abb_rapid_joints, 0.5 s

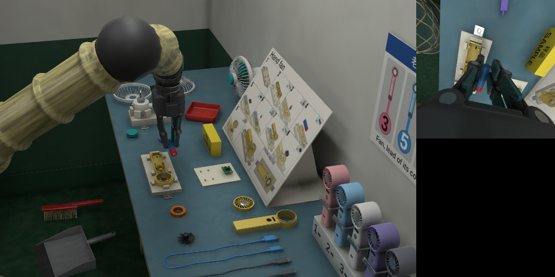R joints 140 37 37 115 -60 -62 -16, 664 -200 88, 1 0 -100, 93 -38 1, 17. Torso joints 474. Base. Camera -120 -1375 929, 53 68 -51, 79 -61 2
MoveAbsJ [139.7,37.1,37.1,114.9,-59.7,-61.7,-15.9], vmax, fine, tool0;
g_MoveTo 17.3;
Set_torso [474.2];
Set_base [0.0,0.0,0.0];

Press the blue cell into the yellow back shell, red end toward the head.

MoveAbsJ [138.5,34.2,37.7,118.0,-60.2,-58.0,-10.5], vmax, fine, tool0;
g_MoveTo 0.2;
Set_base [-0.1,0.0,0.0];
